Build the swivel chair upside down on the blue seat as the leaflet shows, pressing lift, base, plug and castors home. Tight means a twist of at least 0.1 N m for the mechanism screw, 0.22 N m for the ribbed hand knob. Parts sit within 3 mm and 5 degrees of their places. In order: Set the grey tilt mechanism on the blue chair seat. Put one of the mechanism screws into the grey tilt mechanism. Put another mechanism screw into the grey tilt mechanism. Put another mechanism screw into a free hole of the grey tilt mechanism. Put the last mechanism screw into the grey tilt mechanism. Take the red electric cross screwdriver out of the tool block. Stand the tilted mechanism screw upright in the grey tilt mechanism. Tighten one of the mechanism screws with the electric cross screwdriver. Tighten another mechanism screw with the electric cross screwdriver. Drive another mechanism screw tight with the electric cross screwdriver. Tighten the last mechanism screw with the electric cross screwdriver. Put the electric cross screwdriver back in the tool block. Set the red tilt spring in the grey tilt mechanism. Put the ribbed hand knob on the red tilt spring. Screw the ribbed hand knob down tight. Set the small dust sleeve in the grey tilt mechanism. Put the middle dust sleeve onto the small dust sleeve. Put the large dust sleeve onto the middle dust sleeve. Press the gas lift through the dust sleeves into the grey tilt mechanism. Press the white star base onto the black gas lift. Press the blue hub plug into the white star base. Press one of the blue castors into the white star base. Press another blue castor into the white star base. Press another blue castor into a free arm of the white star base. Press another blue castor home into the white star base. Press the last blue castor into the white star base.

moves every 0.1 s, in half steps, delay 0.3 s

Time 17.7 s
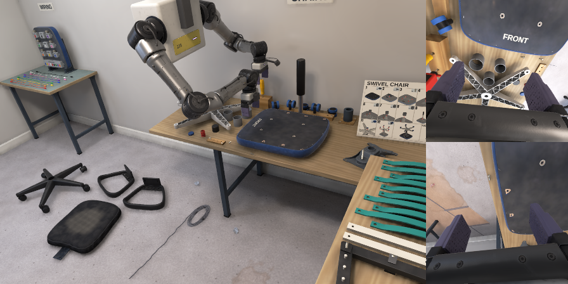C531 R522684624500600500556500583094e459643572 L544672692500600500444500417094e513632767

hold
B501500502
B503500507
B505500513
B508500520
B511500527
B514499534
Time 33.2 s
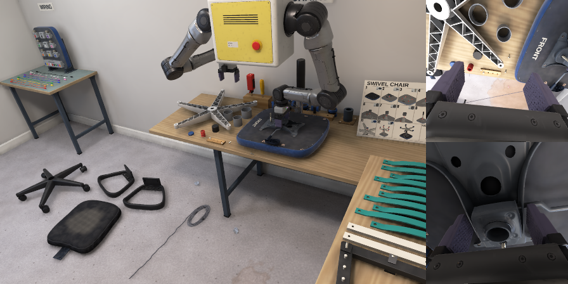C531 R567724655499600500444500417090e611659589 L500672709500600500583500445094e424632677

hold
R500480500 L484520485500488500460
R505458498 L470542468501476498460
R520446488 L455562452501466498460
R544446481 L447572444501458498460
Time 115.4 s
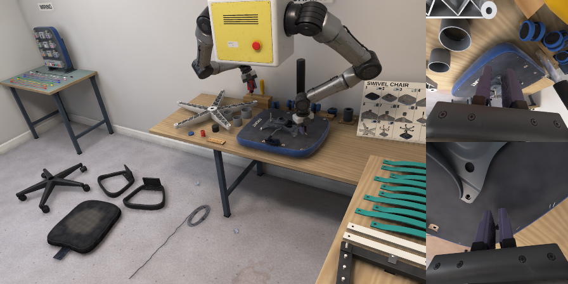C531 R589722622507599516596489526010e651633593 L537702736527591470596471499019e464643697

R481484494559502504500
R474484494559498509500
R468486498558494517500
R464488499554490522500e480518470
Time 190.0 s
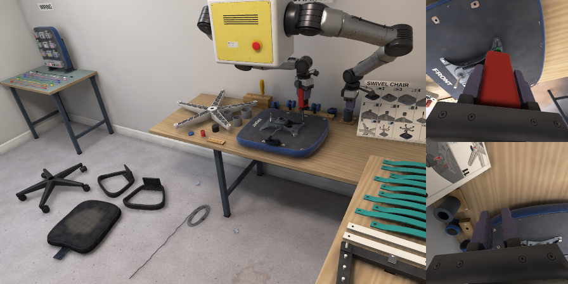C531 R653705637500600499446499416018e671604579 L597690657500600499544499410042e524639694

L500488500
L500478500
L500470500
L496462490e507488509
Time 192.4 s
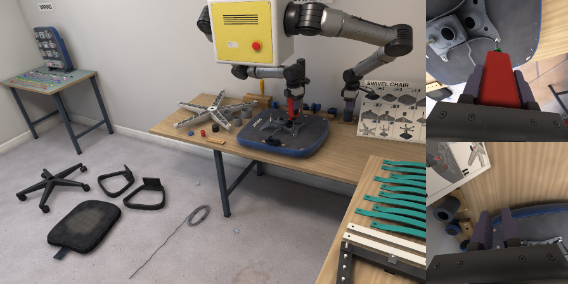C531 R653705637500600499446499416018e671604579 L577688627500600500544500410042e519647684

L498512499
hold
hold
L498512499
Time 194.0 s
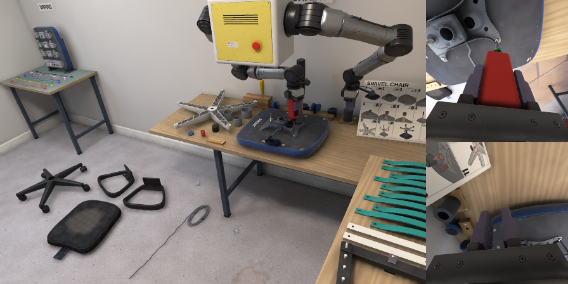C531 R653705637500600499446499416018e671604579 L577689627500600500544501410042e519647684

hold
hold
L498510499
L498510499
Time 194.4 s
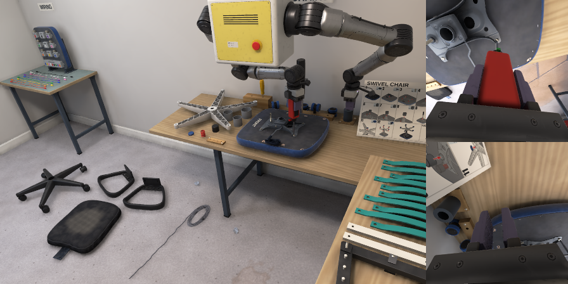C531 R653705637500600499446499416018e671604579 L578689627499600500544501410042e519647684

hold
hold
L498510499
hold
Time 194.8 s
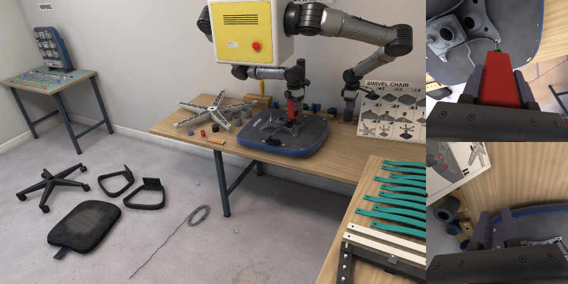C531 R653705637500600499446499416018e671604579 L577689627499600500544501410042e519647684

hold
L500510500
hold
hold
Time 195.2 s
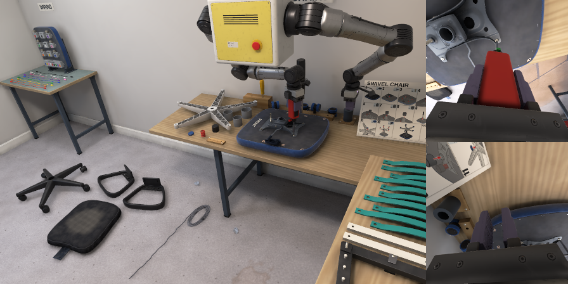C531 R653705637500600499446499416018e671604579 L577689627500600500544501410042e519648684

L498510499
hold
hold
hold
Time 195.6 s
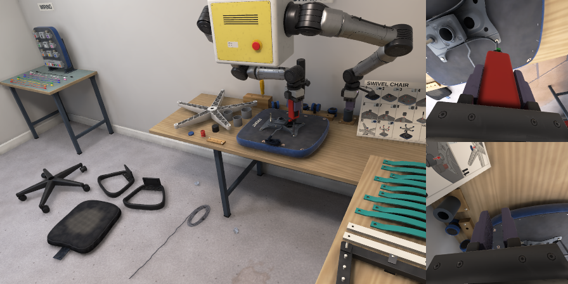C531 R653705637500600499446499416018e671604579 L577690627499600500545501410042e519648684

hold
hold
hold
hold
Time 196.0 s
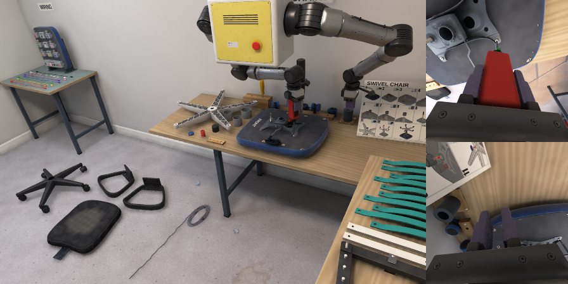C531 R653705637500600499446499416018e671604579 L577690627500600500546500411042e518648684

L498512499
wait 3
L498506499
L498500499499500497500
L498498499499496497500
L500496500500492500500
L501490498
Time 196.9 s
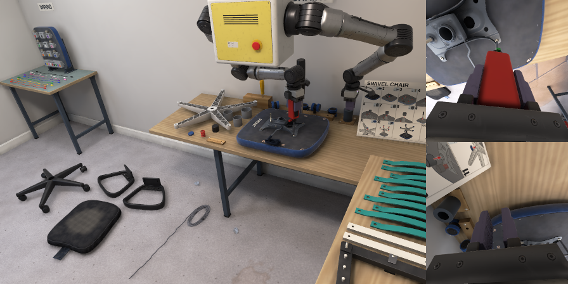C531 R653705637500600499446499416018e671604579 L577690627500600500546500411042e518648684

L500480500
L499470502
L501462509501500498500
L498448538500502494500e495480539
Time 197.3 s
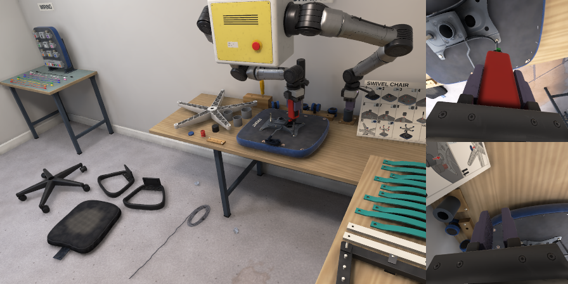C531 R653705637500600499446499416018e671604579 L577688627500600500549500413042e518648683

L491436572499502491500e478468566
L481442596499502493500
L473456601498502495500
L465470603499500497500
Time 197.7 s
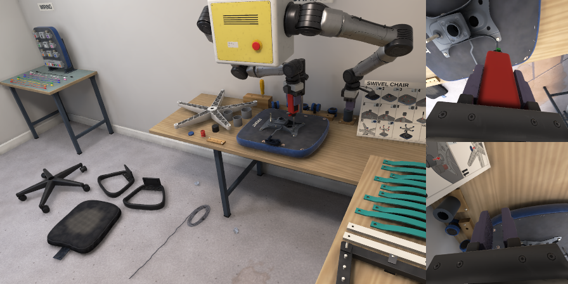C531 R653705637500600499446499416018e671604579 L577679633503600500548498412042e516644691

L463478604499498497500
L462486605498496499500
L460492607497494501500e417456551
L458498606499494502500e418456545
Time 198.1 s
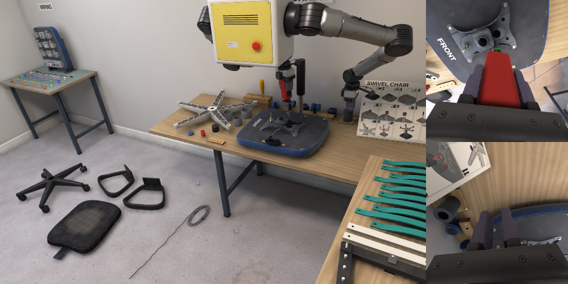C531 R653705637500600499446499416018e671604579 L570670655507600499548495412042e501636707

L460500607499494502500e421458535
L460502605499494502500e427458527
L461500607499492502500
L463502608501492503500
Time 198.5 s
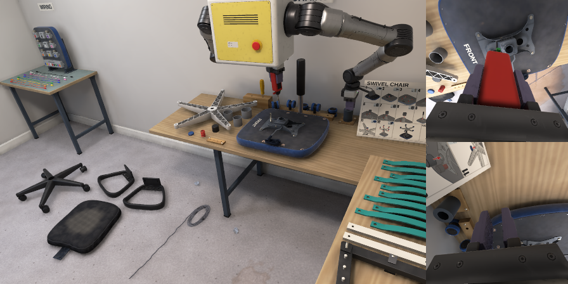C531 R653705637500600499446499416018e671604579 L560669681506600497552494415042e483627716

L463504608501492503500
L466504607501492503500
L467504610501492503500
L469504610501490503500
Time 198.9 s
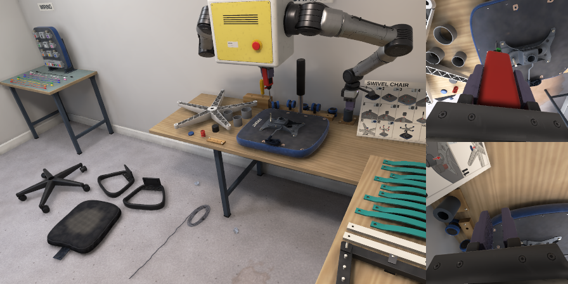C531 R653705637500600499446499416018e671604579 L553669702505600497556495417042e469619720

L470506608502490501500
L471508609502490501500
L473508610502488501500
L475512611504486501500e509486510
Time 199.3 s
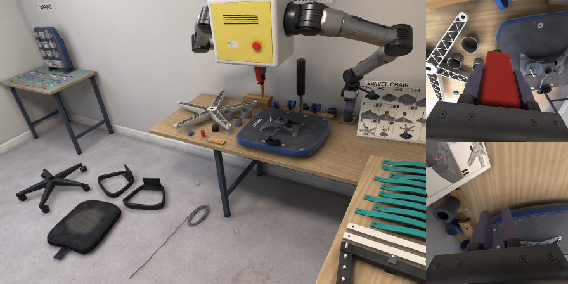C531 R653705637500600499446499416018e671604579 L546671727503600498562496421042e463613722

L477518611504484501500e519488512
L478528608503480503500
L480538598503478503500
L486546572502480501500
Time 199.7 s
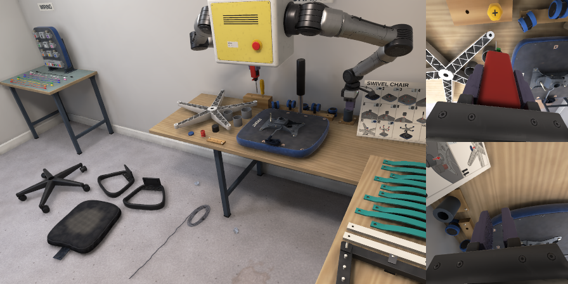C531 R653705637500600499446499416018e671604579 L540674751503600499569497428042e464610724

L490546546502486501500
L494536519
L500520504
L503508499
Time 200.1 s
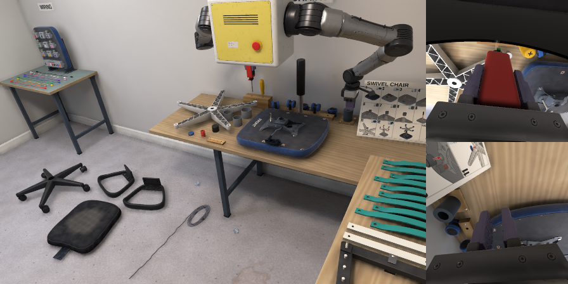C531 R653705637500600499446499416018e671604579 L536683770502600500579499439042e472613724

L501502498
hold
hold
hold
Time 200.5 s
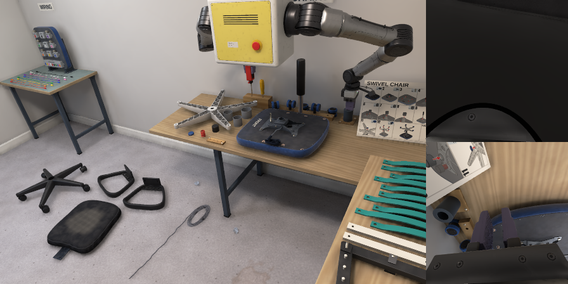C531 R653705637500600499446499416018e671604579 L535687771501600501580500440042e474615723

L502500501500498500500
L502502501
L500504500
L499506502
L499506502
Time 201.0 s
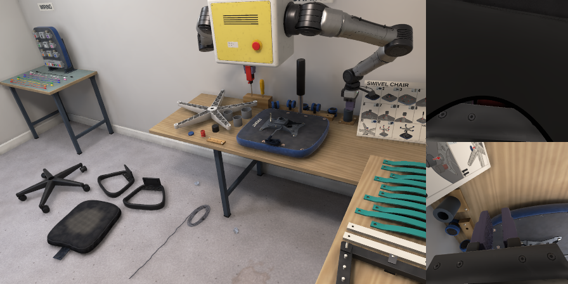C531 R653705637500600499446499416018e671604579 L535688771501600501580500440042e474615723

L502506501499500502500
L502506501500498500500
L502506501500498500500
L501506503
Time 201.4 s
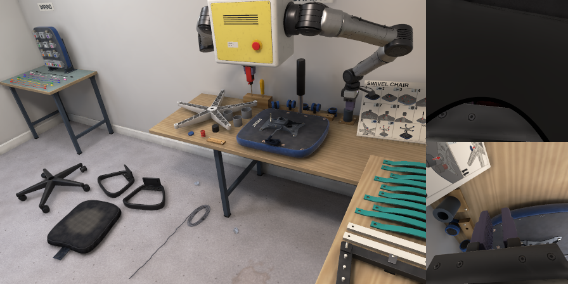C531 R653705637500600499446499416018e671604579 L535689771501600501580500440042e475616723

L502502501
hold
L499498502
hold
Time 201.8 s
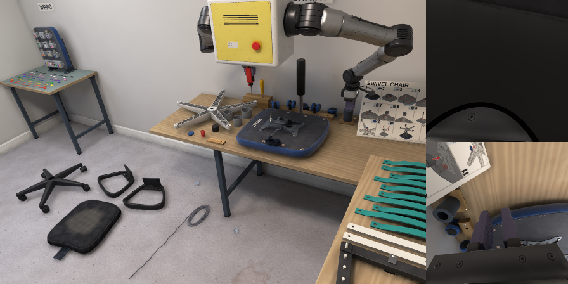C531 R653705637500600499446499416018e671604579 L535691771500600500581500441042e476616723

hold
hold
hold
hold
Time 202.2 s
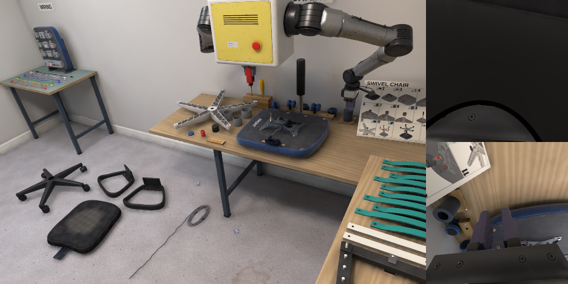C531 R653705637500600499446499416018e671604579 L535691771500600500581500441042e476616723

L501496503
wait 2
L501498503
hold
L501504503
L501516503
L501530503
L502540501
L502542501
L501536503
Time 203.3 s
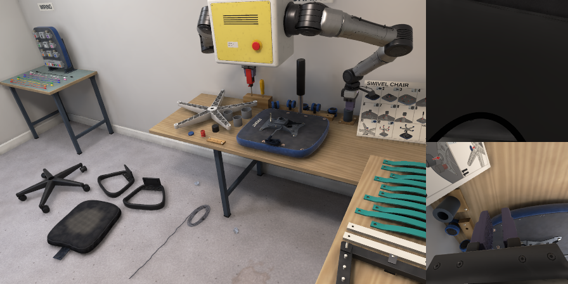C531 R653705637500600499446499416018e671604579 L535695771500600500581500441042e478618722

L501526503
L501516503
L501508503501500498518
hold
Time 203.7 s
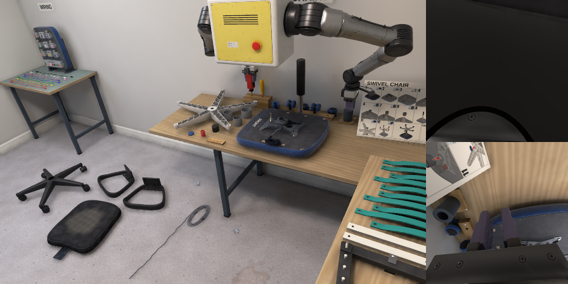C531 R653705637500600499446499416018e671604579 L535703771500600500581500441042e482622720

hold
hold
hold
hold
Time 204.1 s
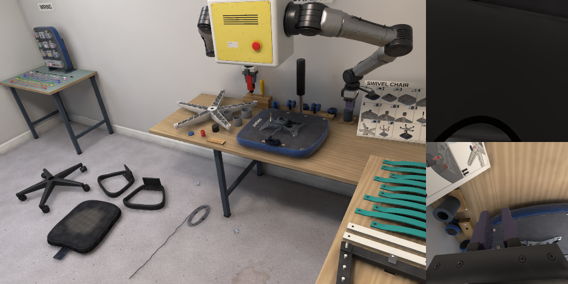C531 R653705637500600499446499416018e671604579 L535704771500600500581500441045e483622720

hold
hold
hold
hold
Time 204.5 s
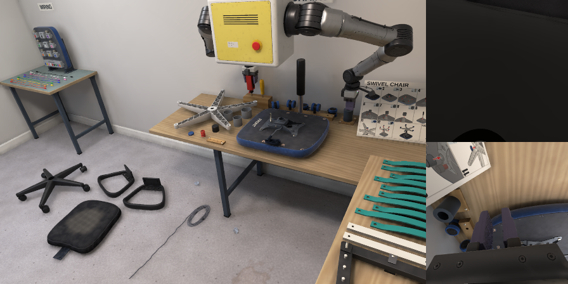C531 R653705637500600499446499416018e671604579 L535704772501600500581499441060e483622720

hold
hold
L499502497
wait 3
L500478500
L500456500
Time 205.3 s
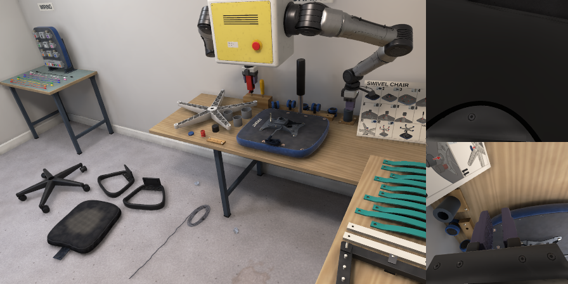C531 R653705637500600499446499416018e671604579 L535704771501600500581499441060e482622720

L499438502e469468518
L496428499498502499491
L478428478493512491500
L456438454486522481500
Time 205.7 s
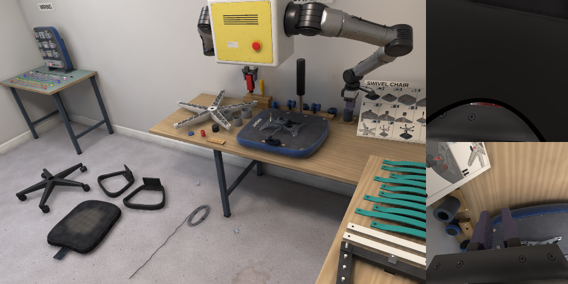C531 R653705637500600499446499416018e671604579 L535694771501600501581500441060e478618722

L432468434483528478500
L422500421487532478500
L421526417492532482500
L423544418496530488500
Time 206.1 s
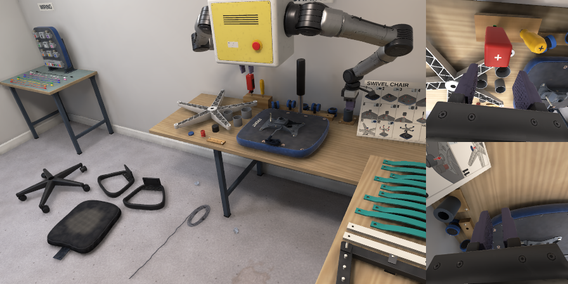C531 R653705637500600499446499416018e671604579 L527683763511599492571486431051e458612721

L427554424500528489500
L428558428504528491500
L428560428505526493500e447486470
L426560427507526494500
